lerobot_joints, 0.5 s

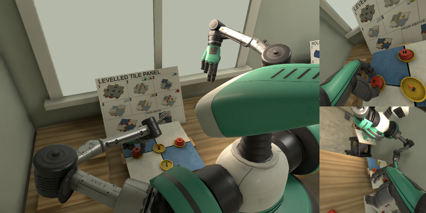R joints 128 38 -132 46 -28 114 58, 512 -342 276, 1 0 -100, -63 78 -1, 42, tips 15 18 124, 23 75 125, 6 75 125, -10 40 66, -22 39 59. L joints 107 42 -109 124 52 -83 107, 464 102 86, 1 -2 -100, -95 -31 -1, 36, tips 15 -21 124, 24 -72 125, 6 -72 125, -10 -41 66, -21 -39 59. Torso joints 252. Base. Camera -136 375 798, 67 -44 -60, -55 -84 0
{"right_j1.pos": 128.2, "right_j2.pos": 38.3, "right_j3.pos": -131.9, "right_j4.pos": 46.0, "right_j5.pos": -27.8, "right_j6.pos": 114.5, "right_j7.pos": 57.9, "right_grip.pos": 44, "right_thumb_x.pos": 14.7, "right_thumb_y.pos": 18.3, "right_thumb_z.pos": 124.4, "right_index_x.pos": 23.2, "right_index_y.pos": 75.4, "right_index_z.pos": 125.1, "right_middle_x.pos": 6.1, "right_middle_y.pos": 75.4, "right_middle_z.pos": 125.2, "right_ring_x.pos": -9.8, "right_ring_y.pos": 40.3, "right_ring_z.pos": 65.9, "right_little_x.pos": -21.5, "right_little_y.pos": 39.4, "right_little_z.pos": 59.4, "left_j1.pos": 106.8, "left_j2.pos": 42.0, "left_j3.pos": -109.2, "left_j4.pos": 124.0, "left_j5.pos": 51.9, "left_j6.pos": -82.9, "left_j7.pos": 106.8, "left_grip.pos": 38, "left_thumb_x.pos": 15.3, "left_thumb_y.pos": -21.0, "left_thumb_z.pos": 124.4, "left_index_x.pos": 24.1, "left_index_y.pos": -72.1, "left_index_z.pos": 125.4, "left_middle_x.pos": 5.9, "left_middle_y.pos": -72.2, "left_middle_z.pos": 124.9, "left_ring_x.pos": -9.6, "left_ring_y.pos": -40.6, "left_ring_z.pos": 65.6, "left_little_x.pos": -21.4, "left_little_y.pos": -38.7, "left_little_z.pos": 59.1, "t1.pos": 252.0, "forward.pos": 0.0, "left.pos": 0.0, "turn_left.pos": 0.0}

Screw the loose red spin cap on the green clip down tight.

{"right_j1.pos": 128.4, "right_j2.pos": 38.4, "right_j3.pos": -131.9, "right_j4.pos": 46.1, "right_j5.pos": -27.7, "right_j6.pos": 114.6, "right_j7.pos": 58.0, "right_grip.pos": 43, "right_thumb_x.pos": 14.6, "right_thumb_y.pos": 18.4, "right_thumb_z.pos": 124.4, "right_index_x.pos": 23.3, "right_index_y.pos": 74.9, "right_index_z.pos": 125.1, "right_middle_x.pos": 6.0, "right_middle_y.pos": 75.8, "right_middle_z.pos": 125.2, "right_ring_x.pos": -9.8, "right_ring_y.pos": 40.4, "right_ring_z.pos": 65.8, "right_little_x.pos": -21.1, "right_little_y.pos": 39.2, "right_little_z.pos": 59.4, "left_j1.pos": 109.7, "left_j2.pos": 20.6, "left_j3.pos": -111.9, "left_j4.pos": 100.2, "left_j5.pos": 84.1, "left_j6.pos": -104.7, "left_j7.pos": 156.6, "left_grip.pos": 38, "left_thumb_x.pos": 15.6, "left_thumb_y.pos": -20.8, "left_thumb_z.pos": 124.3, "left_index_x.pos": 24.1, "left_index_y.pos": -72.9, "left_index_z.pos": 125.5, "left_middle_x.pos": 5.8, "left_middle_y.pos": -71.5, "left_middle_z.pos": 125.6, "left_ring_x.pos": -9.6, "left_ring_y.pos": -39.9, "left_ring_z.pos": 64.9, "left_little_x.pos": -21.2, "left_little_y.pos": -38.7, "left_little_z.pos": 59.1, "t1.pos": 250.8, "forward.pos": 0.0, "left.pos": 0.0, "turn_left.pos": 0.0}
